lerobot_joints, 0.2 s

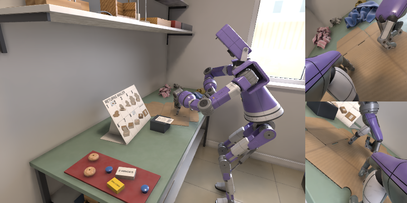R joints 100 44 -125 134 -3 -69 105, 372 -71 801, 13 10 -99, 94 29 15, 30, tips 16 16 107, 16 78 108, 6 44 74, -10 40 66. L joints 73 22 -55 82 71 -65 -40, 516 -9 813, 2 -2 -100, -16 99 -2, 70, tips 8 12 121, 16 -102 125, 6 -44 75, -10 -40 66. Torso joints 424. Base. Camera 309 1420 1410, 28 -90 -34, -95 -31 2
{"right_j1.pos": 99.7, "right_j2.pos": 44.3, "right_j3.pos": -124.9, "right_j4.pos": 134.0, "right_j5.pos": -3.4, "right_j6.pos": -69.2, "right_j7.pos": 105.1, "right_grip.pos": 31, "right_thumb_x.pos": 15.6, "right_thumb_y.pos": 16.4, "right_thumb_z.pos": 106.9, "right_index_x.pos": 15.8, "right_index_y.pos": 78.4, "right_index_z.pos": 107.6, "right_middle_x.pos": 6.0, "right_middle_y.pos": 43.5, "right_middle_z.pos": 73.9, "right_ring_x.pos": -10.1, "right_ring_y.pos": 40.4, "right_ring_z.pos": 66.2, "left_j1.pos": 72.7, "left_j2.pos": 22.2, "left_j3.pos": -55.1, "left_j4.pos": 82.2, "left_j5.pos": 71.0, "left_j6.pos": -65.0, "left_j7.pos": -39.9, "left_grip.pos": 73, "left_thumb_x.pos": 7.7, "left_thumb_y.pos": 12.0, "left_thumb_z.pos": 120.9, "left_index_x.pos": 15.6, "left_index_y.pos": -101.9, "left_index_z.pos": 124.9, "left_middle_x.pos": 6.1, "left_middle_y.pos": -44.0, "left_middle_z.pos": 74.6, "left_ring_x.pos": -9.8, "left_ring_y.pos": -40.2, "left_ring_z.pos": 65.9, "t1.pos": 424.0, "forward.pos": 0.0, "left.pos": 0.0, "turn_left.pos": 0.0}

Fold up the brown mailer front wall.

{"right_j1.pos": 97.8, "right_j2.pos": 44.9, "right_j3.pos": -124.7, "right_j4.pos": 133.2, "right_j5.pos": -9.8, "right_j6.pos": -70.2, "right_j7.pos": 106.2, "right_grip.pos": 16, "right_thumb_x.pos": 13.6, "right_thumb_y.pos": 20.4, "right_thumb_z.pos": 103.9, "right_index_x.pos": 15.8, "right_index_y.pos": 78.4, "right_index_z.pos": 107.6, "right_middle_x.pos": 6.0, "right_middle_y.pos": 43.8, "right_middle_z.pos": 74.3, "right_ring_x.pos": -10.3, "right_ring_y.pos": 40.2, "right_ring_z.pos": 66.2, "left_j1.pos": 72.2, "left_j2.pos": 21.6, "left_j3.pos": -55.9, "left_j4.pos": 80.3, "left_j5.pos": 71.2, "left_j6.pos": -65.2, "left_j7.pos": -41.2, "left_grip.pos": 57, "left_thumb_x.pos": 10.7, "left_thumb_y.pos": 7.1, "left_thumb_z.pos": 122.9, "left_index_x.pos": 20.1, "left_index_y.pos": -94.8, "left_index_z.pos": 126.9, "left_middle_x.pos": 6.1, "left_middle_y.pos": -44.0, "left_middle_z.pos": 74.6, "left_ring_x.pos": -9.8, "left_ring_y.pos": -40.2, "left_ring_z.pos": 65.8, "t1.pos": 423.4, "forward.pos": 0.1, "left.pos": 0.0, "turn_left.pos": 0.0}
